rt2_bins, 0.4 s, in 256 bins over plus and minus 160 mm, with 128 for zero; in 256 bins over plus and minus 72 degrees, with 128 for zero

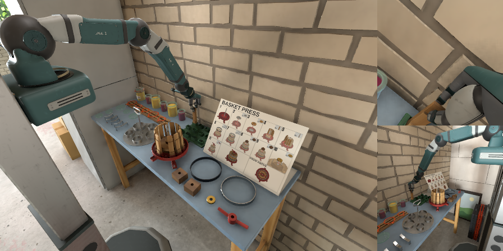R 734 -20 948, 1 8 -100, 99 -16 0, 0, tips 15 35 124, 16 55 126, 6 44 72. Base. Camera -130 -664 1535, 65 53 -55, 59 -80 -7

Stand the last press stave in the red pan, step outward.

0 96 116 178 122 130 134 253 128 128 128 128 128 128 128 128 128 128 128 128
